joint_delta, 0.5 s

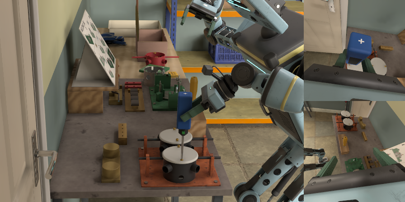R joints 65 80 23 134 -55 86 -24, 324 -281 1171, 46 62 -64, 89 -24 40, 110. L joints 136 81 -90 123 -104 56 32, 547 346 1062, 76 -23 -61, -28 -96 0, 42. Torso joints 364. Camera 950 1637 1630, -21 -91 -37, -98 22 2

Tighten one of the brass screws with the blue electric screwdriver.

R501503497500501497499500 L497500497501494499497489
